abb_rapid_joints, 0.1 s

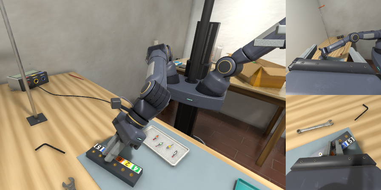R joints -23 88 0 20 124 -60 69, 775 -10 46, 57 -30 -76, -47 -88 0, 14. L joints 69 20 50 84 52 89 58, 456 280 389, 27 -96 -7, -92 -23 -32, 110. Torso joints 463. Camera 994 225 405, -77 -46 -45, -54 84 7
T_ROB_R: MoveAbsJ [-22.7,87.9,-0.5,20.3,124.1,-60.3,68.6], vmax, fine, tool0;
T_ROB_R: g_MoveTo 14.2;
T_ROB_L: MoveAbsJ [68.9,19.6,49.6,84.2,51.7,89.2,58.2], vmax, fine, tool0;
T_ROB_L: g_MoveTo 110.0;
Set_torso [462.6];

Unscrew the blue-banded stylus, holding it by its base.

T_ROB_R: MoveAbsJ [-22.6,88.3,-0.3,19.3,124.3,-60.7,68.0], vmax, fine, tool0;
T_ROB_R: g_MoveTo 10.2;
T_ROB_L: MoveAbsJ [68.9,19.7,49.6,84.2,51.7,89.2,58.2], vmax, fine, tool0;
